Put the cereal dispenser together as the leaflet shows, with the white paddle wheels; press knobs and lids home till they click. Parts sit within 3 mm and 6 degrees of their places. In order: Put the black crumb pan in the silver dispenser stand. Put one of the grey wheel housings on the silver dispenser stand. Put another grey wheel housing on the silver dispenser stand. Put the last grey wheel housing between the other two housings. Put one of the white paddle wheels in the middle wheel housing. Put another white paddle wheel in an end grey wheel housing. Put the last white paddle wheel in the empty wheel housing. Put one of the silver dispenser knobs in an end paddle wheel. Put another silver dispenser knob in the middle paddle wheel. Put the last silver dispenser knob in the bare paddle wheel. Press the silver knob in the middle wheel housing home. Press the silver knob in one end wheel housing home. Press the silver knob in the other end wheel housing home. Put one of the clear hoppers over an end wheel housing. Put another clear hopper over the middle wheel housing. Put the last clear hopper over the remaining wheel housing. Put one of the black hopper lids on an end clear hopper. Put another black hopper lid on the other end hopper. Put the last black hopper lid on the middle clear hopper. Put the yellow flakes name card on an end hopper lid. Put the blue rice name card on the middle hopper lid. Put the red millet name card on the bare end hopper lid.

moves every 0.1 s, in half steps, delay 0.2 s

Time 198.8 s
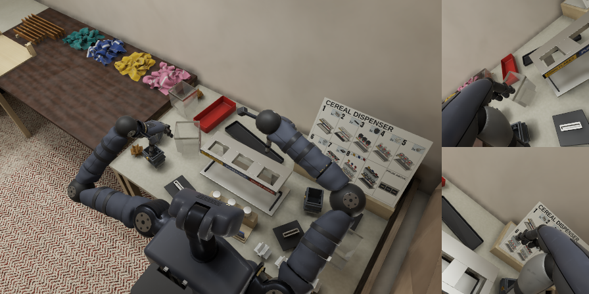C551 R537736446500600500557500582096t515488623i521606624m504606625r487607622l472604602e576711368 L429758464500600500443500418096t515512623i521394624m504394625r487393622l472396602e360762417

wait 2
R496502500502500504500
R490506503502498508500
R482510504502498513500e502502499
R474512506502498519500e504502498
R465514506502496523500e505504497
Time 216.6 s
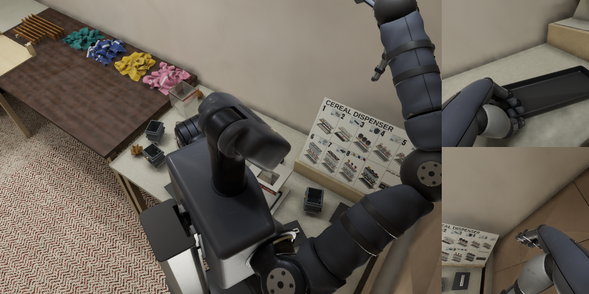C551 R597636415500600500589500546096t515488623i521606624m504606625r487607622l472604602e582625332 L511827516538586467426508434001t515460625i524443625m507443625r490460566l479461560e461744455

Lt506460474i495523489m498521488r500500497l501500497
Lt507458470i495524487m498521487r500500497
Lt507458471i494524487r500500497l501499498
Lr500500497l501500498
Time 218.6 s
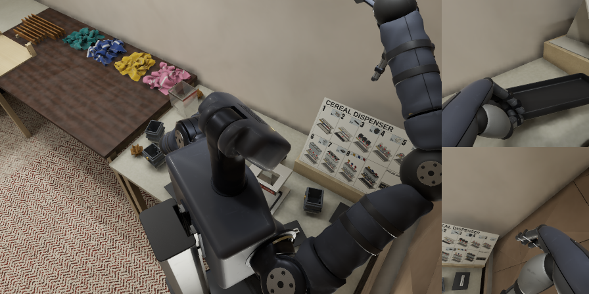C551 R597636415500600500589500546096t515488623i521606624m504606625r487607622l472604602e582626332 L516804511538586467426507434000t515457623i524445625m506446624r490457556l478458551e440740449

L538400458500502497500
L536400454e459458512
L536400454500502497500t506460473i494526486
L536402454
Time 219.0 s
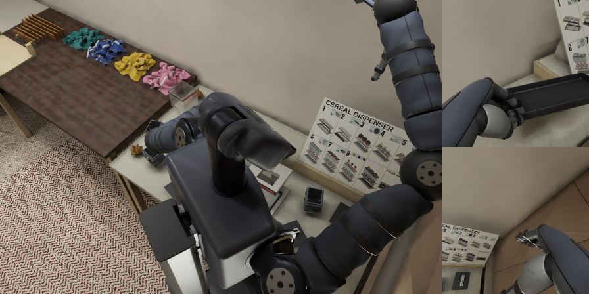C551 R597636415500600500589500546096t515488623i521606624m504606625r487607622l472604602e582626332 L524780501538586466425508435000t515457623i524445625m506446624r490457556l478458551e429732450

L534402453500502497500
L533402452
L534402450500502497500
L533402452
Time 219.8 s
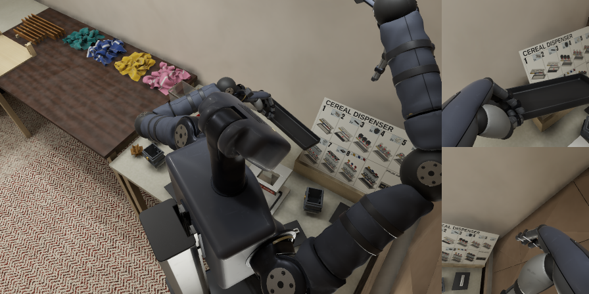C551 R597636415500600500589500546096t515488623i521606624m504606625r487607622l472604602e582626332 L538739481539585466423510436000t515457623i523445625m506446624r490457556l478458551e426720457

L533404452501502498500
L530412455
L523430465
L516450475500502497500
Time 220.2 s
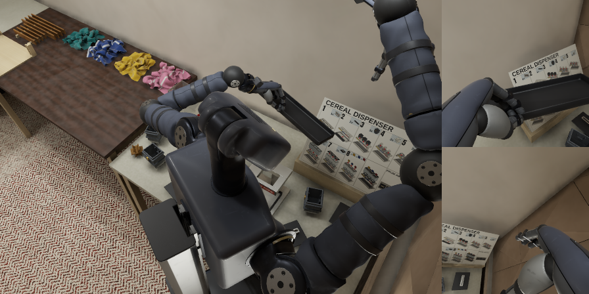C551 R597636415500600500589500546096t515488623i521606624m504606625r487607622l472604602e582626332 L545719471539586466423511437000t515457623i523445625m506446624r490457556l478458551e431712467

L508472486t506461474i494527485
hold
hold
hold
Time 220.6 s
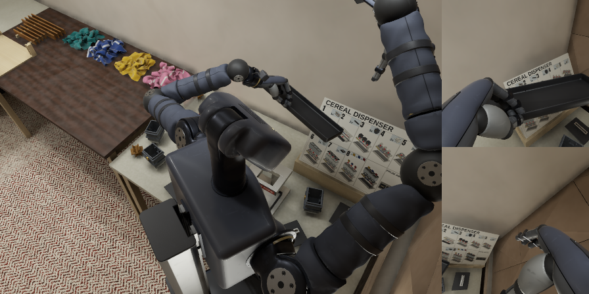C551 R597636415500600500589500546096t515488623i521606624m504606625r487607622l472604602e582626332 L547715469540585466423511438000t515457623i524445625m506446624r490457556l478458551e433708471

hold
L501500498500500500500 B493500500
B481500499
L495496496 B468500499
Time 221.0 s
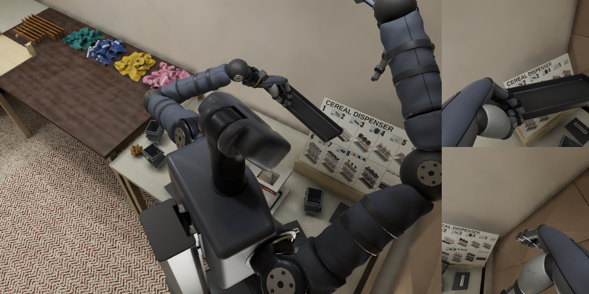C551 R597636415500600500589500546096t515488623i521606624m504606625r487607622l472604602e582625332 L546715468539585466422511438000t515457623i524445625m506446624r490457556l478458551e433708470

B457500499
B447500499
B440500499
B437500498
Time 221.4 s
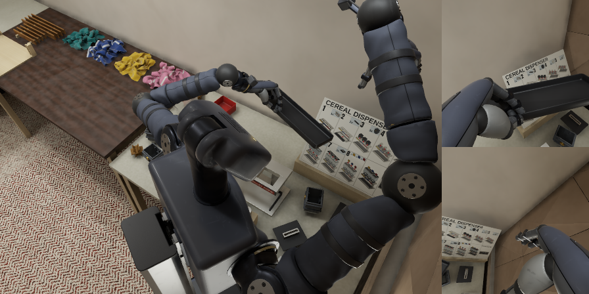C551 R578636404500600500589500545096t515488623i521606624m504606625r487607622l472604602e566626323 L528715458539585465422511438000t515457623i524446625m506446624r490457556l478458551e418708463

B437500497
B439500497
B444500498
Lt505461475i494527484m498521486 B453500498
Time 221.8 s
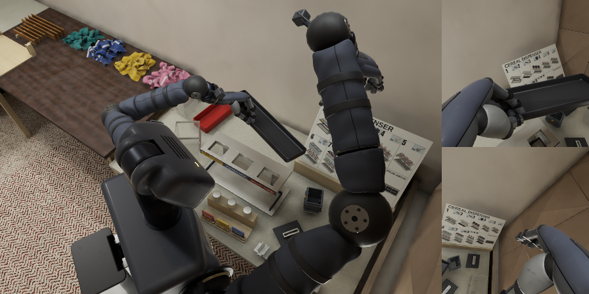C551 R557636393500600500590500545096t515488623i521606624m504606625r487607622l472604602e542625311 L508715447539585465422511439000t515457623i524446625m506446624r490457556l478458551e395708451

B463500498
B475500498
B488500500
B498500506
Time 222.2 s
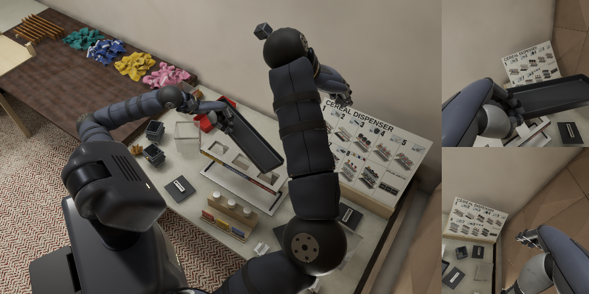C551 R541635384501600500590499544096t515488623i521606624m504606625r487607622l472604602e527625303 L492714439539585465421512439000t515457623i523446625m507446624r490457556l478458551e380708444

B501500518
B501500533
R493498502 L493498502 B500500547
B500500559
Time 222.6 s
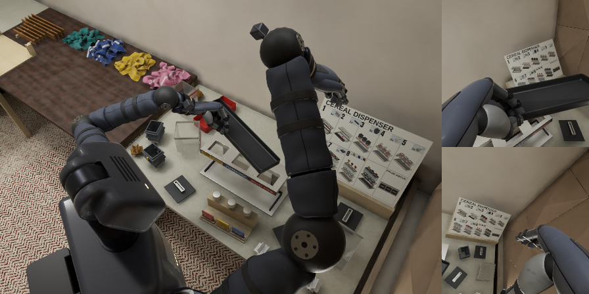C551 R539636392500600500587500550096t515488623i521606624m504606625r487607622l472604602e527626307 L486715443541585468426511434000t515457623i523446625m507446624r490457556l478458551e374708441

L490498499 B500500567
R496500502 B500500572
B500500573
B500500571
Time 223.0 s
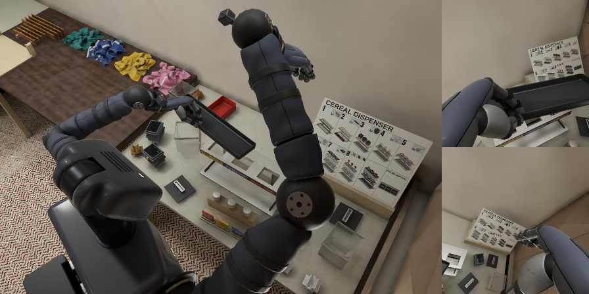C551 R520636413500600500575500567096t515488623i521606624m504606625r487607622l472604602e527625327 L458715452547585477440511420000t515457623i523446625m507446624r490457556l478458551e351708428

B500500565
B500500557
R500498496 B500500545
Lt505462476 B500500531
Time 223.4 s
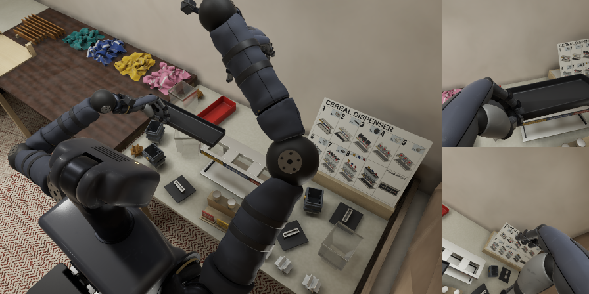C551 R501636429500600500561500579096t515488623i521606624m504606625r487607622l472604602e524626346 L432715455551585486456511411000t515457623i523446625m507446624r490457556l478458551e331709410

B500500516
R509500496 L508498498
R507500496
hold
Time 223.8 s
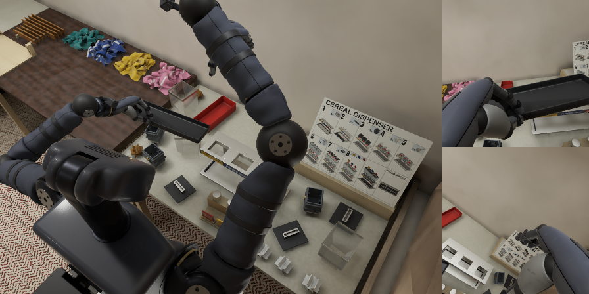C551 R497636431500600500558500582096t515488623i521606624m504606625r487607622l472604602e522625352 L427715456551585488460511409000t515457623i523446625m507446624r490457556l478458551e326708404

hold
hold
hold
R502506499 L500504500
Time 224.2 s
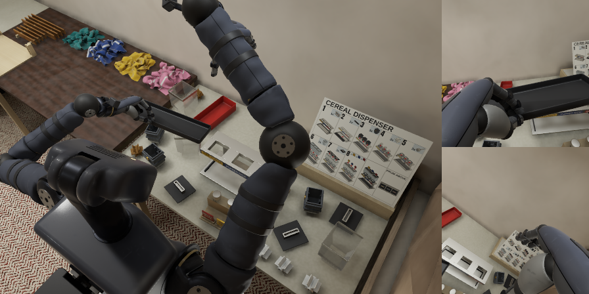C551 R497636431500600500558500582096t515488623i521606624m504606625r487607622l472604602e522626351 L427715455551585488460511409000t515457623i523446625m507446624r490457556l478458551e326708405

R504514498e500514500 L502514499e500514500
R502524499e497526499 L502524499e501528502
R499534498e497536499 L500532500e501538502
R497540499e500542500 L498540501e500542500
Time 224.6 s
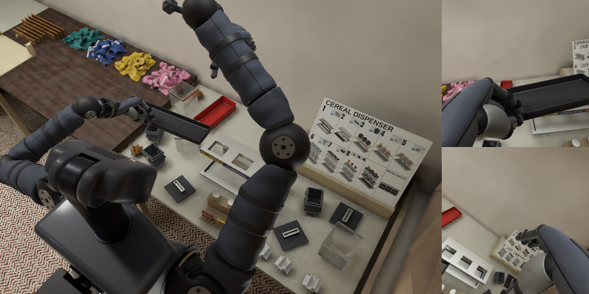C551 R497640431500600500558500582096t515488623i521606624m504606625r487607622l472604602e522629351 L428719455551585488460511409000t515457623i523446625m507446624r490457556l478458551e326711405

R500550500e504548500 L499550498e501548497
R502554499e507548501 L501552497e500550496
R502548499e504544500 L502546499e501546497
R501540497e500540500 L500540500e500542500
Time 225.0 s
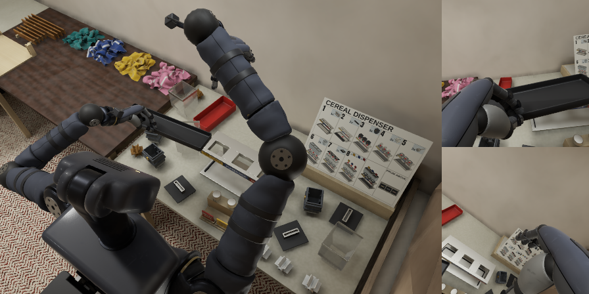C551 R497650431500600500558500582096t515488623i521606624m504606625r487607622l472604602e523638351 L427728455551585488460511409000t515457623i523446625m507446624r490457556l478458551e326721404

R499540498e498542501 L500538500e500542500
R499542498e500542500 L499540498e500544500
R500542500e500542500 L499542498t505463477i494528484m497521485e500544500
R500540500e498542501 L500540500e500542500
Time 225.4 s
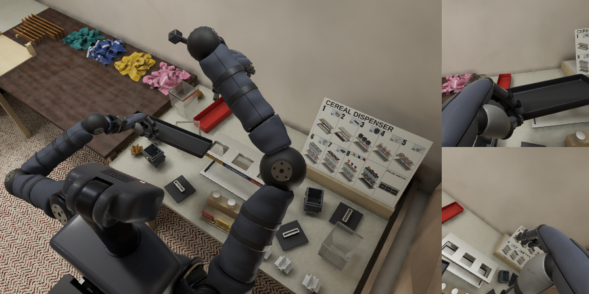C551 R497659431500600500558500582096t515488623i521606624m504606625r487607622l472604602e523647351 L427738455551585488460511409000t515457623i523446625m507446624r490457556l478458551e326730404

R499542498e498542501 L500540500e500542500
R499544498e500544500 L500542500e500544500
R502544499e500544500 L500544500e500546500
R502542499e500544500 L500542500e500546500
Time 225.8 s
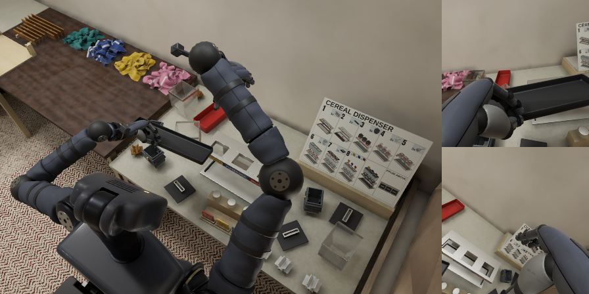C551 R497669431500600500558500582096t515488623i521606624m504606625r487607622l472604602e523657351 L427748455551585488460511409000t515457623i523446625m507446623r490457556l478458551e326739404

R500542500e500544500 L500542500e500546500
R499542498e500542500 L499540498e500544500
R499542498e500542500 L499540498e500542500
R499542498e500542500 L501540497e500544500
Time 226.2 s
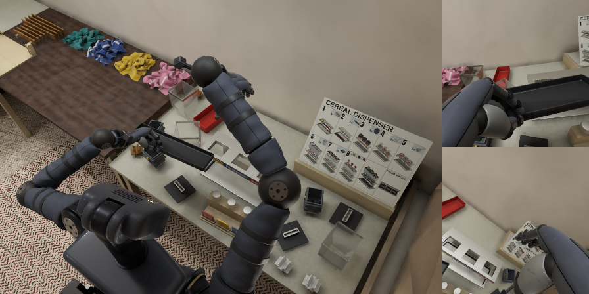C551 R497679431500600500558500582096t515488623i521606624m504606625r487607622l472604602e523666351 L427758455551585488460511409000t515457623i523446625m507446623r490457556l478458551e326749404

R500542500e500542500 L502542499e501544502
R502540499e498542501 L500540500e501542502
R502542499e500544500 L500542500e500544500
R499542498e500544500 L500540500e500544500
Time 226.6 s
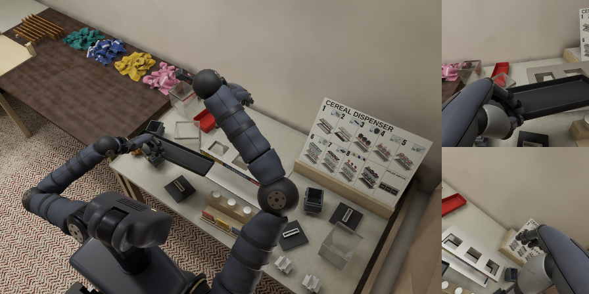C551 R497687431500600500558500582096t515488623i521606624m504606625r487607622l472604602e523675351 L427766455551585488460511409000t515457623i523446625m507446623r490457556l478458551e326758404

R499538498e497540499 L499536498e501542502
R500528500e493534499 L500526500e500536504
R500516500e494524501 L500516500e500524504
R499506498 L500506500
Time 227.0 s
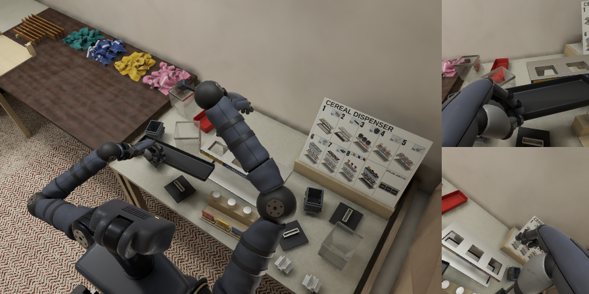C551 R497695431500600500558500582096t515488623i521606624m504606625r487607622l472604602e522684351 L427774455551585488460511409000t515457623i523446625m507446623r490457556l478458551e326767405

R501502497
hold
hold
hold
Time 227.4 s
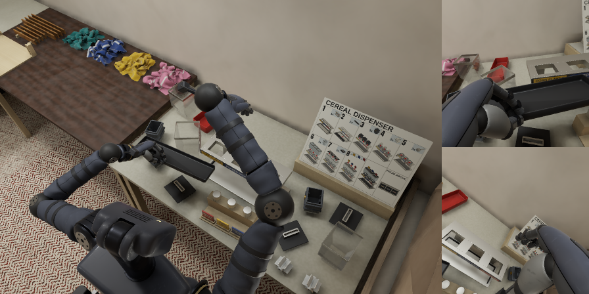C551 R497695431500600500558500582096t515488623i521606624m504606625r487607622l472604602e522685351 L427774455551585488460511409000t515457623i523446625m507446623r490457556l478458551e326768405

hold
L499500498e506514499
Le513528500
Le518536500
L508504498500502500500e515526504
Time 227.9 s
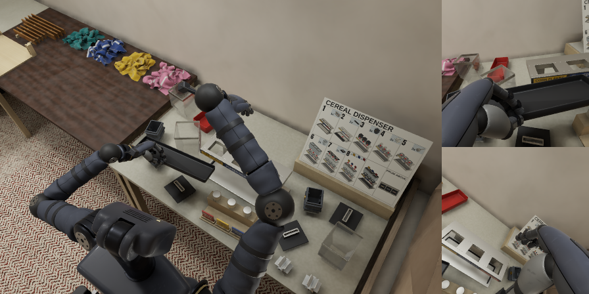C551 R497695431500600500558500582096t515488623i521606624m504606625r487607622l472604602e522685351 L427775455551585488460511409000t515457623i523446625m507446623r490457556l478458551e327770405

L522518494498504501500e512508510
L542532490497508499500
L564548486496512500500
L579558488496512500500i493528483e534500546
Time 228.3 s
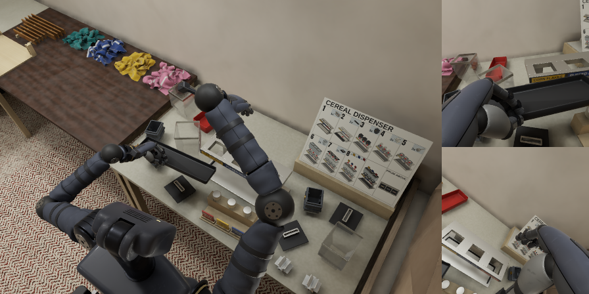C551 R497695431500600500558500582096t515488623i521606624m504606625r487607622l472604602e522685351 L432778454550585485457510410000t515457623i523446625m507446623r490457556l478458551e330773407

L588562497496510497500e559542542
L589558505498506496500e579570534
L585548509500502496500e579570525
L579544510504500494500e576562514
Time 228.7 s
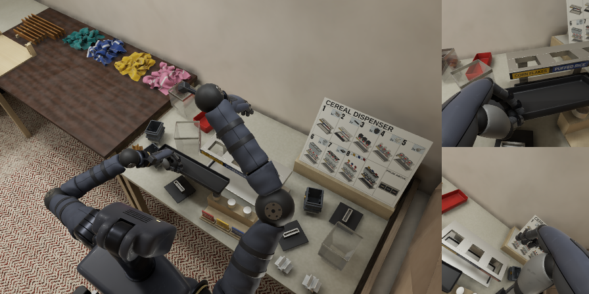C551 R497695431500600500558500582096t515488623i521606624m504606625r487607622l472604602e522685351 L447790453549585479451507413000t515458623i524446625m507446623r490457556l478458551e341779416

L575544508506500495500e571558503
L576548500508500494500
L581556493510500493500
L584562485510502493500
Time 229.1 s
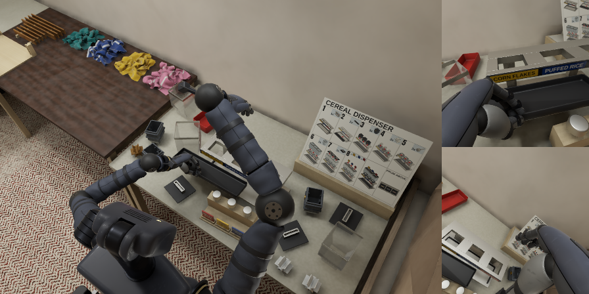C551 R497695431500600500558500582096t515488623i521606624m504606625r487607622l472604602e522685351 L464800455551584481450511414000t515458623i524446625m507446623r490457556l478458551e357791418

L582564477510504493500
L573558475511506495500
L556544479509506496500
L536526487505504497500
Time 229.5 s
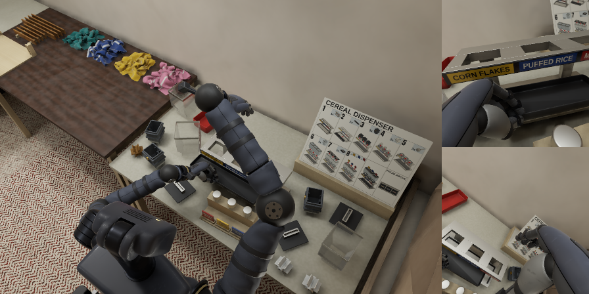C551 R497695431500600500558500582096t515488623i521606624m504606625r487607622l472604602e522685351 L482813452554583485449518416000t515458623i524446625m507446623r490457556l478458551e371802413

L514510493
hold
hold
hold
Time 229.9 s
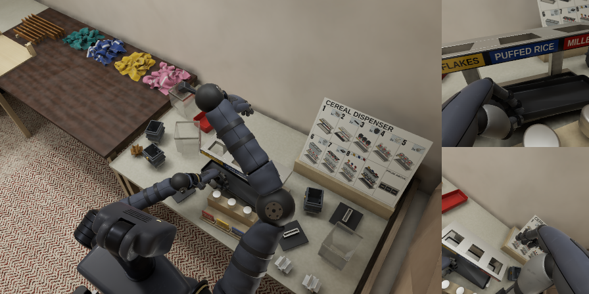C551 R497695431500600500558500582096t515488623i521606624m504606625r487607622l472604602e522685351 L488818449555583486447522418000t515458623i524446625m507446623r490457556l478458551e374805412

L489488501498496496500
L480478501496494496500
L487484497493496499500
L502498495493498504500
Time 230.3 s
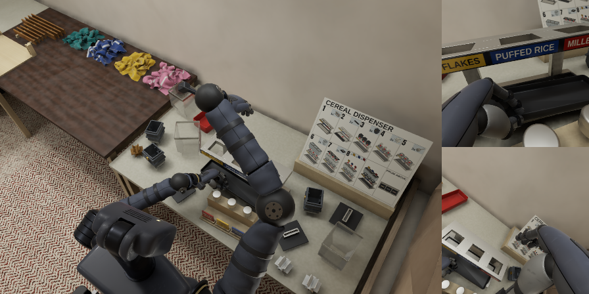C551 R497696431500600500558500582096t515488623i521606624m504606625r487607622l472604602e522685351 L486816449556581486449521417000t515458623i524446625m507446623r490457556l478458551e372804411

L507502496496500504500
hold
hold
hold
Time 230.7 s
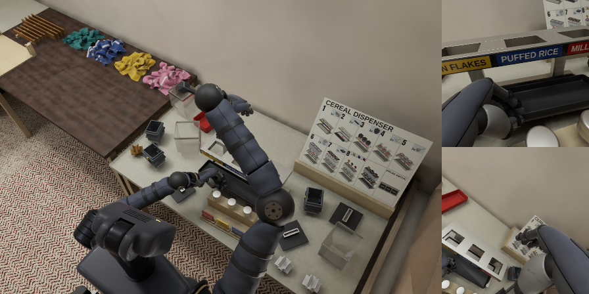C551 R497696431500600500558500582096t515488623i521606624m504606625r487607622l472604602e522685351 L487816449555582484449517415000t515458623i524446625m507446623r490457556l478458551e374804412

hold
L501502502
L500506504
L500506504502500499500
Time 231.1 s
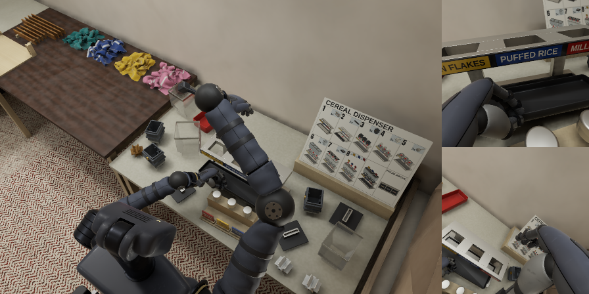C551 R497695431500600500558500582096t515488623i521606624m504606625r487607622l472604602e522685351 L487816449555582484449517416000t515458623i524446625m507446623r490457556l478458551e374804412

L501506506
L503508505
L504506504
L505506506
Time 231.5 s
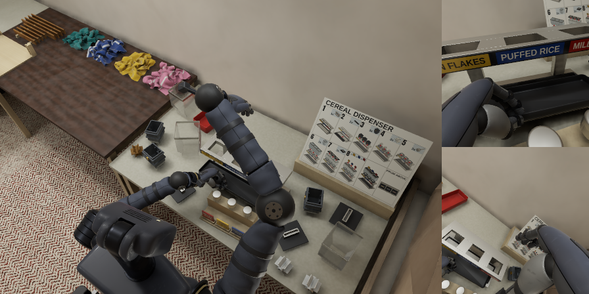C551 R497695431500600500558500582096t515488623i521606624m504606625r487607622l472604602e522685351 L487818450555582484449517416000t515458623i524446625m507446623r490457556l478458551e374804412

L505504506
L504504507
L504502509
L506500508
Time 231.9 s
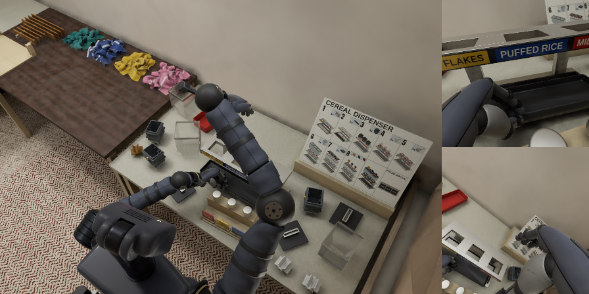C551 R497695431500600500558500582096t515488623i521606624m504606625r487607622l472604602e522685351 L488819451555582484449517416000t515458623i524446625m507446623r490457556l478458551e375805412

L506500508
L506500508
L506500508
L506500508t506462476i493529482
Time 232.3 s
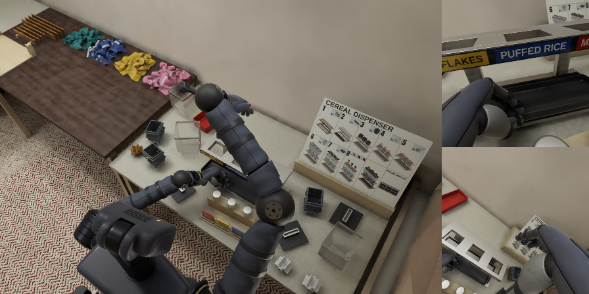C551 R497695431500600500558500582096t515488623i521606624m504606625r487607622l472604602e522685351 L489819453555582484449517416000t515458623i524446625m507446623r490457556l478458551e377804413

L506500508
L506498508
L506498508
L506500508
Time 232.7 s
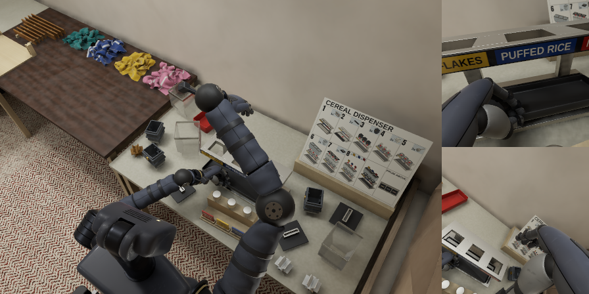C551 R497695431500600500558500582096t515488623i521606624m504606625r487607622l472604602e522685351 L491820455555582484449518416000t515458623i523446625m507446623r490457556l478458551e379804414

L506500508
L506500508
L505500506
hold
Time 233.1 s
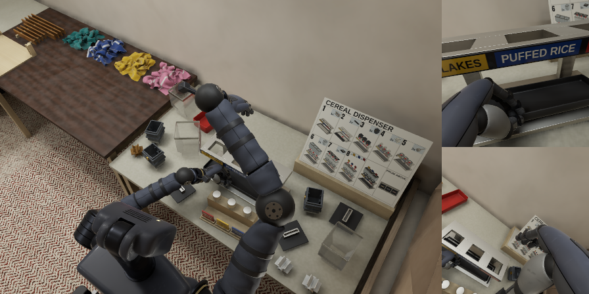C551 R497695431500600500558500582096t515488623i521606624m504606625r487607622l472604602e522685351 L492820457555582484449518416000t515458623i523446625m507446623r490457556l478458551e380804415

L501498502
hold
hold
L499500498t504470484i495522488m498516490
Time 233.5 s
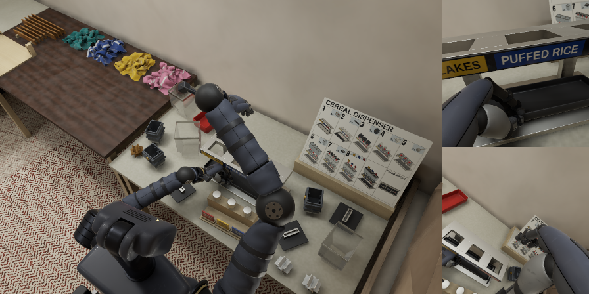C551 R497695431500600500558500582096t515488623i521606624m504606625r487607622l472604602e522685351 L493820458555582484449518416000t515458623i523446625m507446623r490457556l478458551e381804415

L499502498t501489496i498508497m499506497
Lt500501500i500499500m500499500
L500498500t500502500i500498500m501498500
L500496500t500503500i500497500m501497500
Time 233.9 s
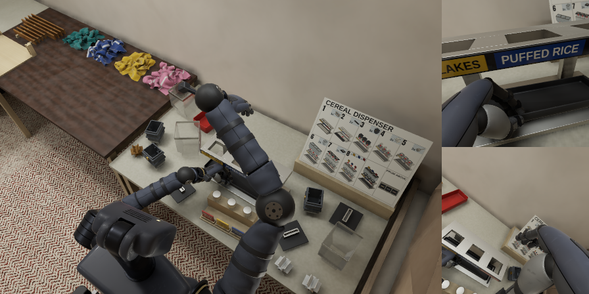C551 R497695431500600500558500582096t515488623i521606624m504606625r487607622l472604602e522685351 L493820458555582484449518416000t515459624i523445626m506445624r490457556l478458551e381804415

L500494500t500503500i500496500m500496500
L498492496503500496500t500509500i500492500m500492501r500502503l500502504
L496488496506500495500m499494501r500502506l500501503
L494486492508500494500r500500505l501502505
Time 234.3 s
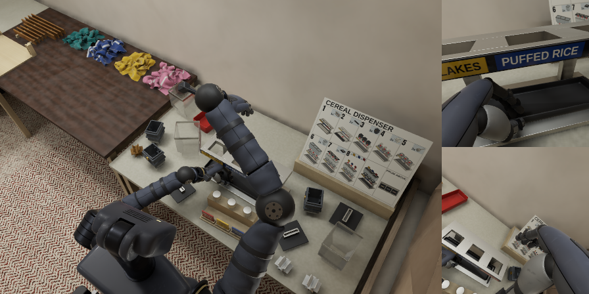C551 R497695431500600500558500582096t515488623i521606624m504606625r487607622l472604602e522685351 L493819457556582485449519416009t515464624i523440625m507440624r490458557l478459552e380804415

L490482489506500495500r500500502l500500503
L487486482504500498500m500499500r500500502l500500503
L485490478r500500502l500500502
L484492477t500501501r500500502
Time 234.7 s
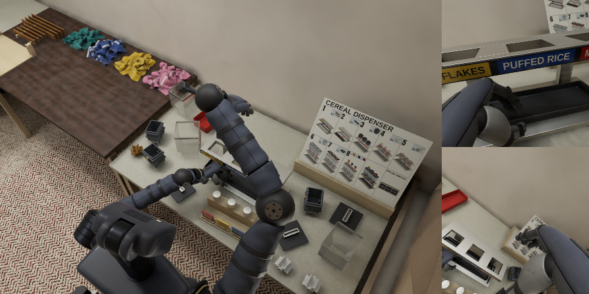C551 R497695431500600500558500582096t515488623i521606624m504606625r487607622l472604602e522685351 L490815455558581489450524417019t515470624i523436625m506436625r490459562l478460557e377805413

L482494478498500501500m500500501r500500502l501500501
L482494478496500502500l501500501
L483494479r500500502
L492496488498500501500r500501501l500501501
